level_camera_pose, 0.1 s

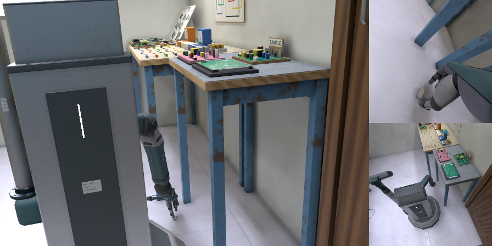R -108 954 1449, 12 99 -3, 22 0 97, 28, tips 15 18 124, 15 76 125, 6 44 75. Base. Camera 993, -2 31 95, 100 6 0
R473738612512599497522500597028t500500500i500500500m500500500 B500500500

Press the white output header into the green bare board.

R473739612513599497522500598027i501501500
